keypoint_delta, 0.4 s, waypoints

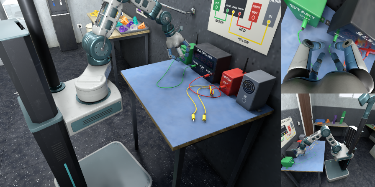R 232 512 1089, 47 88 2, 5 -1 -100, 34, tips 0 -27 158, 26 0 158, 0 27 158, -27 0 158. Base. Camera 614, -2 58 81, 100 4 0

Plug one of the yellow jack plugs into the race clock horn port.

R538488411467522434513478458t500500500i500500500m500500500r501500500
